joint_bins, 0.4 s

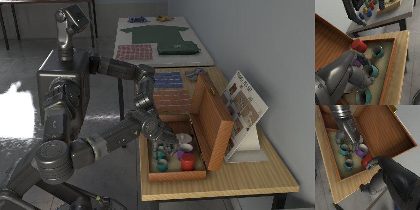R joints 30 83 -23 123 89 -59 -5, 399 -313 142, 0 0 -100, 77 64 0, 54, tips 15 12 124, 23 81 125, 7 81 125, -10 40 66, -22 39 60. L joints 77 6 -90 102 43 -69 56, 399 -152 60, 0 0 -100, -71 71 0, 38, tips 15 -20 124, 24 -73 125, 6 -74 125, -10 -43 56, -22 -41 51. Torso joints 249. Base. Camera 313 -1326 870, 6 89 -45, 100 -7 -1

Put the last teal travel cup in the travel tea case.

128 128 128 128 128 128 128 144 128 128 128 128 128 128 128 128 128 128 128 128 128 128 128 125 128 126 127 125 130 128 63 128 128 128 128 128 128 128 128 128 128 128 128 128 128 128 128 128 128 128
